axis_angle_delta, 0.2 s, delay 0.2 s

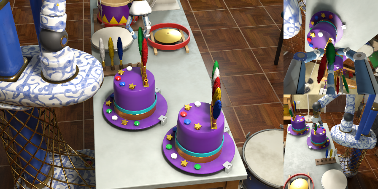R 382 165 327, 10 -32 -94, 98 19 3, 42, tips 0 -29 146, 25 14 147, -25 14 146. Base. Camera 685 -1323 1260, -16 75 -64, 98 19 -2

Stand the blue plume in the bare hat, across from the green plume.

position: -2.0 3.8 5.4; rotation: 0.51 -0.11 -0.86 4.0; gripper: 4.2; thumb: 0.0 0.0 0.0; index: 0.0 0.0 0.0; middle: 0.1 -0.1 0.0
base: 0.0 0.0 0.0
